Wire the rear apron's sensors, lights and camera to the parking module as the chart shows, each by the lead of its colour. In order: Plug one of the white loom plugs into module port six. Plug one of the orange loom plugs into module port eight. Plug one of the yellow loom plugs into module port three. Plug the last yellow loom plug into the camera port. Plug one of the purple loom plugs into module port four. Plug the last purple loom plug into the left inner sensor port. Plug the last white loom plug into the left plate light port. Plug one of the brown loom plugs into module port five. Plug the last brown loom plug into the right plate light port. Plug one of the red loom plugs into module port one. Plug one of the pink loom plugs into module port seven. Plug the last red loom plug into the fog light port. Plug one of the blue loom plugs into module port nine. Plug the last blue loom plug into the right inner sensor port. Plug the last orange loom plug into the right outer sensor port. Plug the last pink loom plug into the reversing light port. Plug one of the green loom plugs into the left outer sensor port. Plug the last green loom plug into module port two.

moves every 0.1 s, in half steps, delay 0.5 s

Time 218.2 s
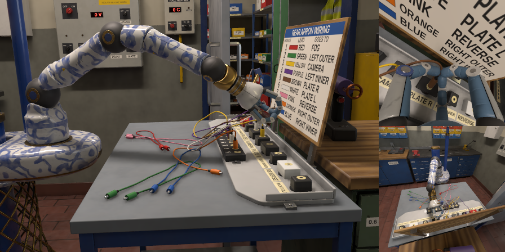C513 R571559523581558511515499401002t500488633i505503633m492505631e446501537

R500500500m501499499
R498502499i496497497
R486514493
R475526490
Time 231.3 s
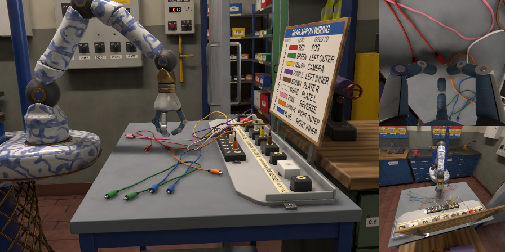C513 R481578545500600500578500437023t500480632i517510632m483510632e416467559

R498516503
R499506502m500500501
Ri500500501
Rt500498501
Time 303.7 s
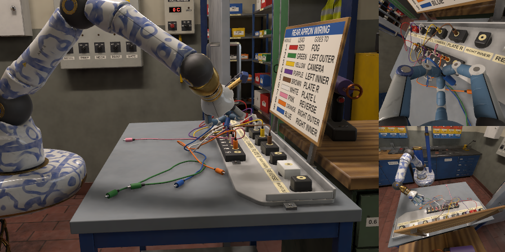C513 R532554501537555575501580440007t500489630i511503632m489504632e439483476

R503522514t500502499i491498495m508498496
Rt500501500i492498496m507498497
R500500500
hold
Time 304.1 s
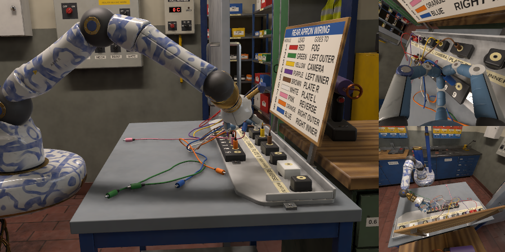C513 R542563512538552576501582443007t500489630i511503632m489504632e447492479

Rt500500501i493499497m506499497
R497502498
R488514492
R479524488t500501499
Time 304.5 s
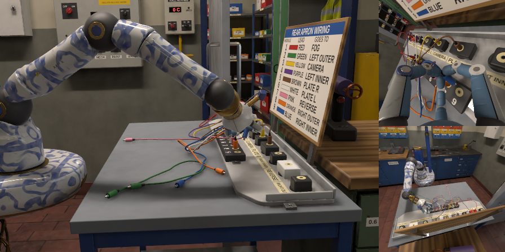C513 R543565514539552576501582443007t500489631i511504633m489504633e448493479

R482526495
R489522505
R493524507
R493522507
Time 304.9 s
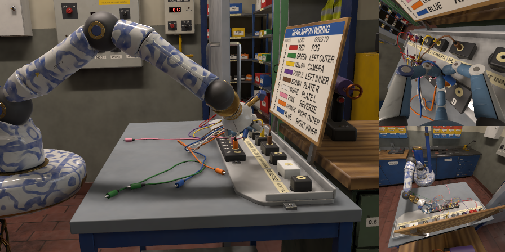C513 R542567513539552576501582443008t500489632i512504634m489504633e448493479

R494512501493500503500
R495504494486500507500
R492496487478500511500
R492494483474500514500
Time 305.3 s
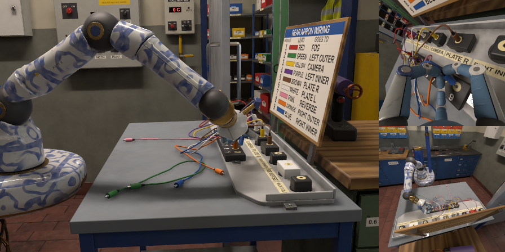C513 R539572513539552576501582443008t500489631i512504634m489504633e448494478

R492494483473500515500
R491494482470500516500t500502499i491498495m507498496
R492494480471500514500m508498496
R494496484477500513500t500503498i490497494m509497495
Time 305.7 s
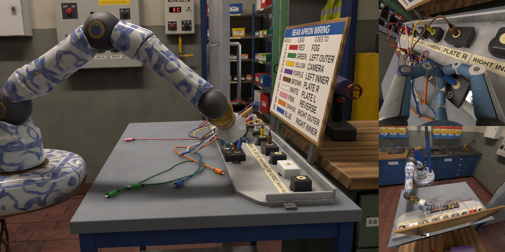C513 R538574512537561570497576435008t500489631i512504634m489504633e447492481

R497498491486500507500t500502499i491498495m508498496
Rt500501500i493499497m506499498
Ri492498496m507499497
Ri493499496m506499497
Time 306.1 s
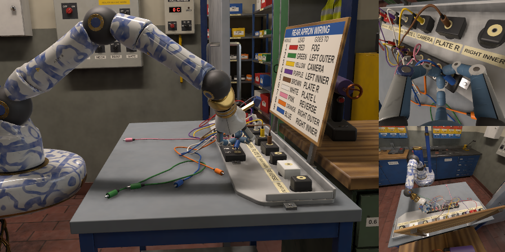C513 R536573507529578556490561421007t500489631i512504633m489504633e446489488

Ri492499496
hold
hold
R499500502
